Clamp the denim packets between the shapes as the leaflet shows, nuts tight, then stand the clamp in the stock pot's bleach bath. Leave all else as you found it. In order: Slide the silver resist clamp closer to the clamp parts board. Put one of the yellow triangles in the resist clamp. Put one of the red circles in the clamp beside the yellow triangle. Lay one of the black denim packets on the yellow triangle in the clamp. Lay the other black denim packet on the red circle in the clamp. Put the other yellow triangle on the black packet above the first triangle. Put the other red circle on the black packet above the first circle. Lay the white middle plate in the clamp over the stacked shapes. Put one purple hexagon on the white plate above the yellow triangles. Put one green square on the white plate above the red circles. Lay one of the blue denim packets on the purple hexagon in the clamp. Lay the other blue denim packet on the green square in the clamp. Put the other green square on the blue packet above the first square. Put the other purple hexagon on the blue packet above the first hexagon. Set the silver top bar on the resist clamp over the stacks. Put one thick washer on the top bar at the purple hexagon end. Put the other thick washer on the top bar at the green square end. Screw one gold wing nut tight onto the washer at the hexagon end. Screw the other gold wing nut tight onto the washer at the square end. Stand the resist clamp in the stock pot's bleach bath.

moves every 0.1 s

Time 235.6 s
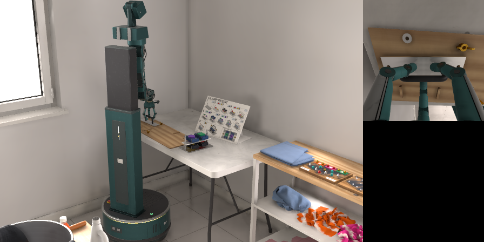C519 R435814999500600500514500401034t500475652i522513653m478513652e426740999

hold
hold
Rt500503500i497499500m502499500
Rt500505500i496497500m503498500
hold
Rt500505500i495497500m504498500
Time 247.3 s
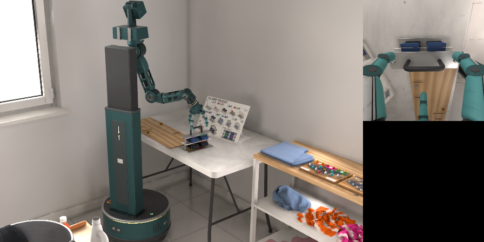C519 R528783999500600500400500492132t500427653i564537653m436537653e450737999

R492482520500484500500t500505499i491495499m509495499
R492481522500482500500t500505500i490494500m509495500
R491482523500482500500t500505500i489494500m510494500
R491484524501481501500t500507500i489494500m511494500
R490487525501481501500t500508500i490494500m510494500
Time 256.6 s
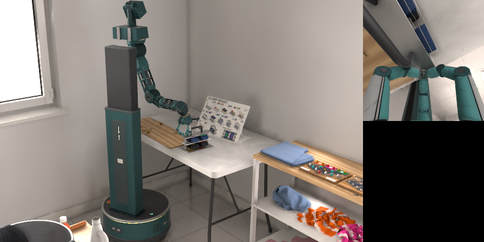C519 R509799999500600500457500410017t500482636i514508636m486508636e451734999

Rt500497500i503502500m497502500
Rt500494500i507504500m494504500
hold
hold
hold
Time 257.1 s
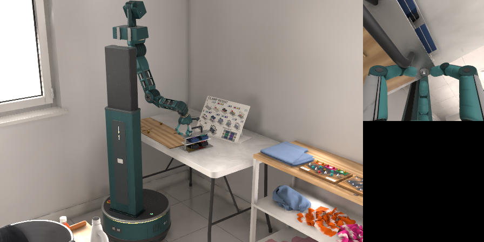C519 R509799999500600500457500410031t500476636i521512636m480512636e451734999

hold
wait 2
R500492502
R499484505
R496485512500499500500
R493490521500498500500
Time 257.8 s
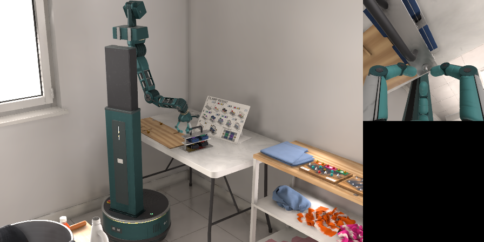C519 R508794999500600500457500410032t500476636i521512636m479512636e449735999

R489494533500496500500
R486498544500495500500
R484500550500494500500
R483500552501494500500
R483500553501494500500
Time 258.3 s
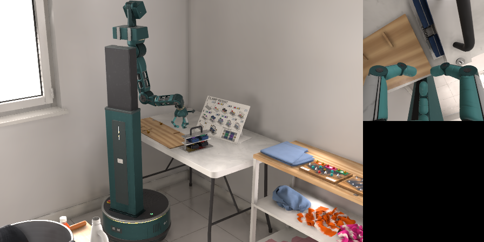C519 R500792999500600500466500406032t500476636i521512636m479512636e437740999

R483501553501494500500
R483501553500494500500
R482500553500494500500
R481501552501494500500
R480502551501493500500
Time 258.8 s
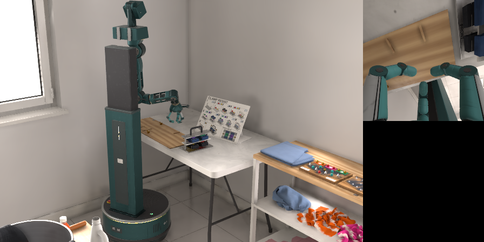C519 R491792999500600499477499403032t500476636i521512636m479512636e422742999

R479503551501493500500
R477503550501494500500
R475505549501494500500
R473506548501494500500
R472507547501494500500
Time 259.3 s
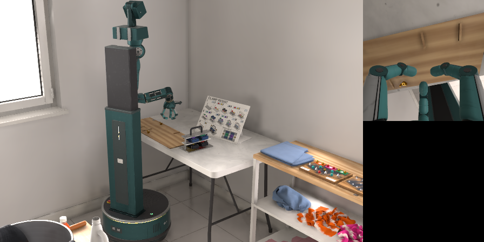C519 R477795999500600499489499401032t500476636i521512636m479512636e412741999

R471508547501493500500
R468509545501493500500
R467510544501494500500
R466510543501494500500
R464511542501494501500
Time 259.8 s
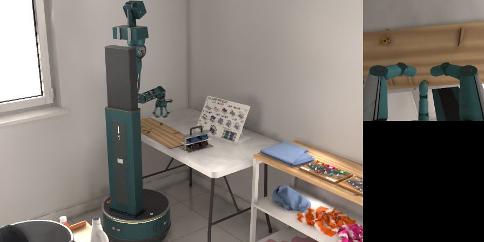C519 R460799999501600499501499400032t500476636i521512636m479512636e414741999

R463512540501494501500
R462513538501494500500
R461514538501494500500
R460514538501494501500
R460514537501494501500
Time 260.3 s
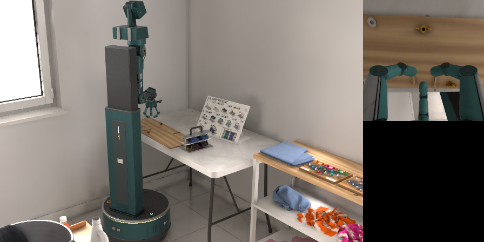C519 R439806999501600499513499401032t500476636i521512636m479512636e422741999

R460514537501494500500
R460514537501494500500
R460514536501494501500
R462513534500494501500
R466511531500495501500
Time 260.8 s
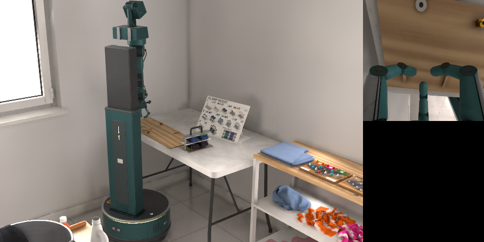C519 R417814999501600499524499403032t500476636i521512636m479512636e423740999

R475508523501496501500
R483505515501497500500
R491502507
hold
R501500500
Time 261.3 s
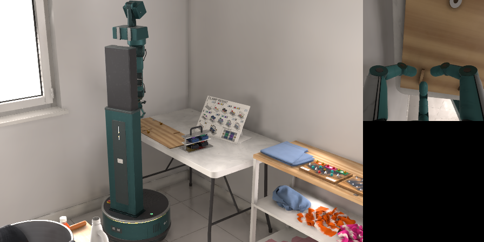C519 R408816999501600500528500404032t500476636i521512636m479512636e421738999

hold
B501500499
B507500489
B519500472
B531499454
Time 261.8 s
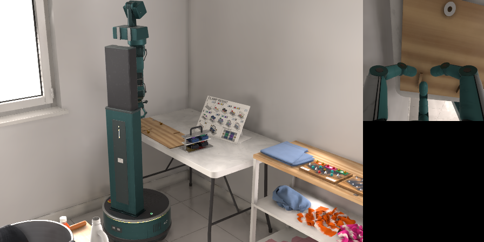C519 R414816999501600501525500403032t500476636i521512636m479512636e424738999

R503502503 B537498445
B535498447
B528499460
B515500479
hold
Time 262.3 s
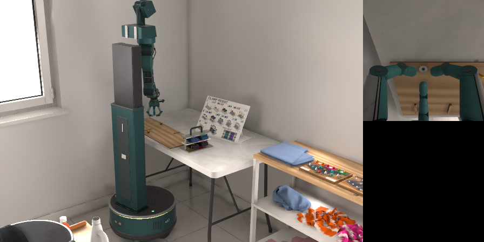C519 R444817999500600500509500400032t500476636i521512636m479512636e440738999

R495497497
hold
hold
hold
R502501501
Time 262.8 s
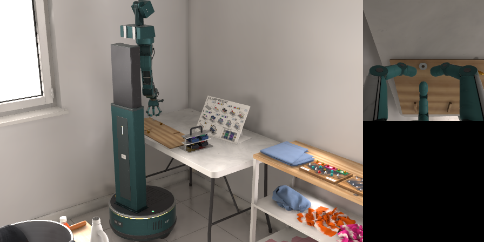C519 R443816999500600500509500400032t500476636i521512636m479512636e439738999

hold
hold
hold
R500501500
R500506501
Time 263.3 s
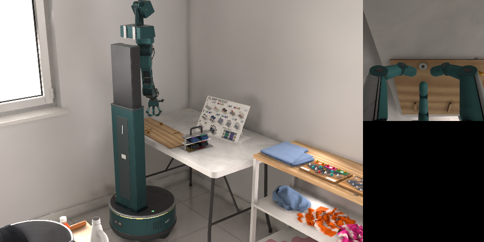C519 R443816999501600500509500400032t500476636i521512636m479512636e439738999

R499511500
R498516500
R499519500
R500516500
R500512500
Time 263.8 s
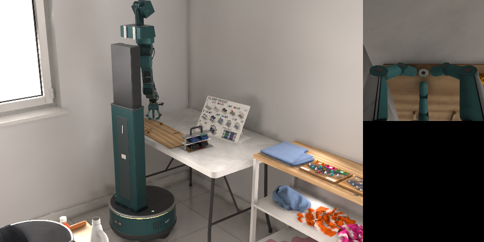C519 R442824999501600500509500400032t500476636i521512636m479512636e439737999

R500507499
hold
hold
R500500500m499500501
Rt500504500i497499500m502499500
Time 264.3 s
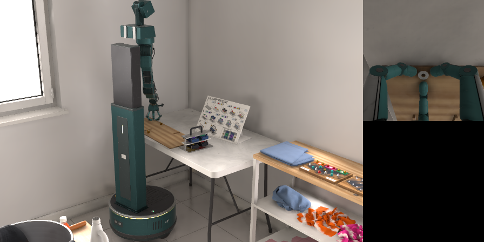C519 R442826999500600500509500400032t500476636i521512636m479512636e439737999

Rt500505500i496498500m504498500
hold
Rt500503500i496498500m504498500
Rt500503500i496498500m504498500
Ri496498500
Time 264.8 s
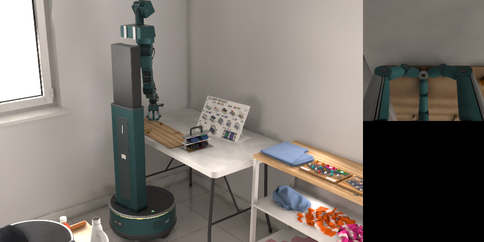C519 R442826999500600500509500400019t500482636i516509636m485509636e439737999

Rt500503500i496498500m504498500
R500501500t500504500i496498500m504498500
Rt500499500i500500501m500500501
R500501499t500501499i497498498m502499498
R500501499t500502498i495497497m504498497
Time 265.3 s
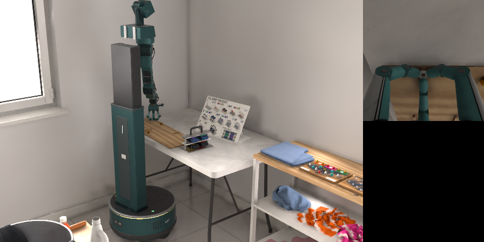C519 R442826999500600500509500400016t500483636i514508636m486508636e439737999

hold
Ri496498497
hold
hold
R505496494500501500500
R511491486500502500500
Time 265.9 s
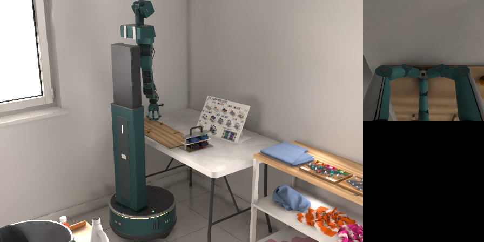C519 R443825999500600500508500400016t500483636i514508636m486508636e439737999

R517485477500504500500
R522480470500505500500
R526477465500506500500
R528476463500507500500
R529476463499507500500
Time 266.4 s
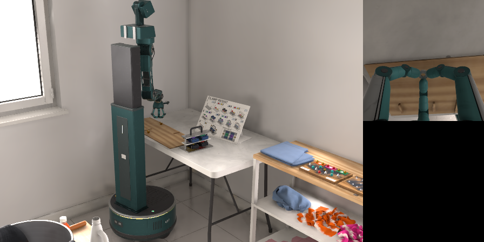C519 R455815999500600501499501400016t500483636i514508636m486508636e439741999

R529476462499507500500
R530477462500507500500
R530479461500507500500
R531482460499507500500
R531485459499507500500
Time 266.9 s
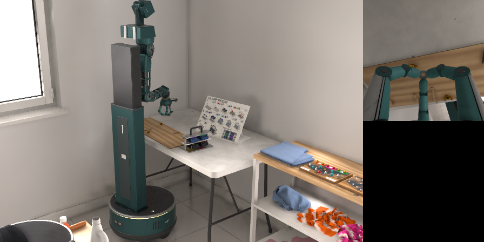C519 R471803999499600501486501401016t500483636i514508636m486508636e432741999

R532489459499507499500
R532492458499507499500
R533495457499507500500
R533498457499507500500
R534500458499506500500
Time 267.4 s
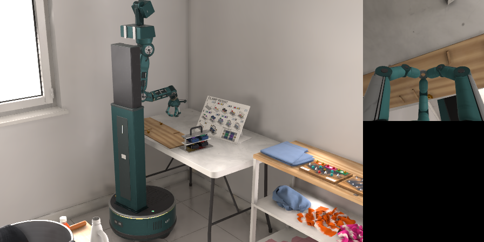C519 R489798999500600501473501404016t500483636i514508636m486508636e426741999

R534501457499506500500t500503498i497498499
R534501457499507500500
R533500457499507499500
R533499457499507499500
R533499457499507500500
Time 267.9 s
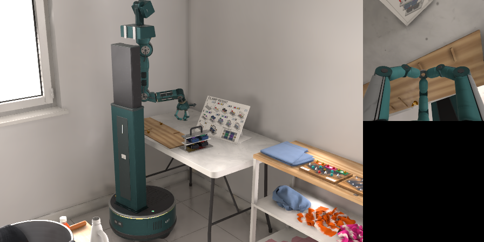C519 R507798999500600501461501408016t500483636i514508637m486508636e434741999

R533498457499507500500
R533497457499507500500
R533496457499507500500
R533495457499507500500
R533494458499506500500
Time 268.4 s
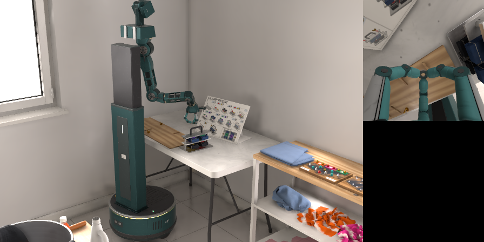C519 R524797999500600501449500414016t500483636i514508637m486508636e452740999

R533493458499506500500
R532492458500507500500
R531492458500507500500
R529493461499506500500
R527494465499506500500
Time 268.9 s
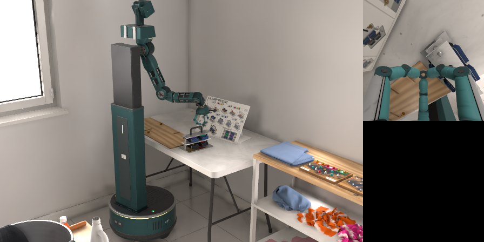C519 R542793999499600501439500421016t500483636i514508637m486508636e471733999

R520495474499504499500
R513496483499503499500
R506498491
R502499497
hold
